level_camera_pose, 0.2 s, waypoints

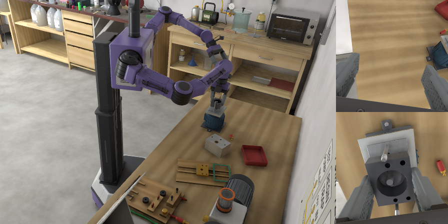R 328 769 1367, 0 100 0, 88 0 -47, 56. L 389 662 1687, 50 64 -58, -75 0 -66, 94. Base. Camera 934, 3 53 85, 100 -6 0
R582692592500600500588500453056 L597665672550564442425500434094 B500500500

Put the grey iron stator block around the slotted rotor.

R582694592501600500588499453046 L597665672551564443425500434094 B500500499
